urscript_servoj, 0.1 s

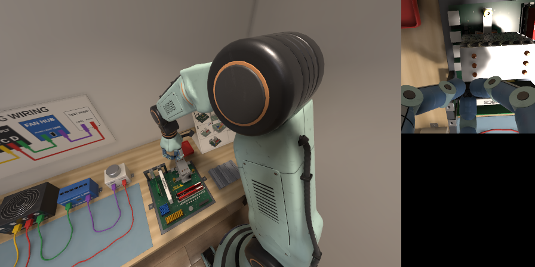R joints -14 15 109 -3 49 -131, 429 102 177, 0 -1 -100, -83 55 -1, 7, tips 0 -12 146, 9 5 145, -10 6 146. Torso joints 292. Base. Camera 43 172 696, 63 -33 -70, -47 -88 0
servoj([-0.2363, 0.2593, 1.9018, -0.0463, 0.8639, -2.2900])
rq_move(243)
set_thumb([0.000, -0.012, 0.146])
set_index([0.009, 0.005, 0.145])
set_middle([-0.010, 0.006, 0.146])
set_torso([0.292])
set_base([0.000, 0.000, 0.0000])

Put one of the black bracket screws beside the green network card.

servoj([-0.3247, 0.3352, 1.8098, -0.0499, 0.8761, -2.4797])
rq_move(255)
set_thumb([0.000, -0.001, 0.140])
set_index([-0.004, -0.002, 0.137])
set_middle([0.005, -0.003, 0.137])
set_base([0.000, 0.000, 0.0001])
